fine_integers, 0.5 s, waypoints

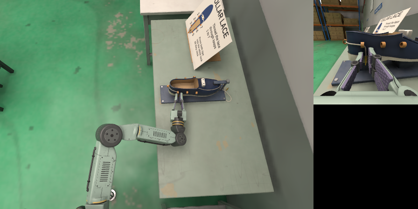R 918 146 87, 78 62 -3, 62 -78 0, 13. Base. Camera 532 -35 1024, 27 24 -93, 67 -74 0
91845,14577,8673,-18601,-6508,-18152,1293,0,0,0

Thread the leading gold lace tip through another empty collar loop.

92134,14727,9070,-18531,-6503,-18215,903,-3,24,3
